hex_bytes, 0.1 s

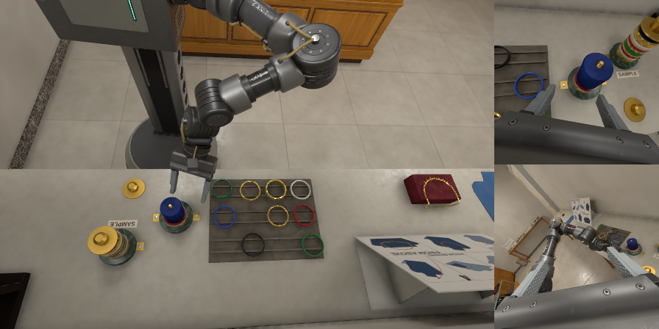R -286 251 478, 87 42 -26, -44 39 -81, 110. L -99 686 250, -17 78 -60, -96 -1 27, 77. Base. Camera 765, 8 89 45, 100 -9 0

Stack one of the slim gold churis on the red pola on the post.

8008008008008008000007D176A7DB88A7F97434C2800800800
